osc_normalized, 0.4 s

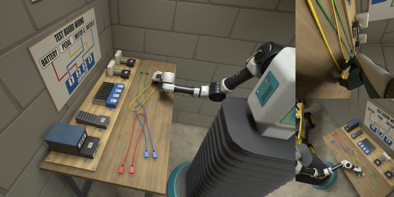R 484 -503 16, -20 -66 -73, 96 -29 1, 16, tips 15 25 125, 15 69 126, 6 44 74, -10 40 66, -21 39 60. Base. Camera 440 528 782, 9 -73 -68, -98 -17 6

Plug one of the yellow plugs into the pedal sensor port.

[-0.001, -0.001, -0.009, 0.000, 0.000, 0.000, 0.66, 0.000, 0.000, 0.000, 0.000, 0.000, 0.000, 0.000, 0.000, 0.000, 0.000, 0.000, 0.000, 0.000, 0.000, 0.000, 0.000, 0.000, 0.000]
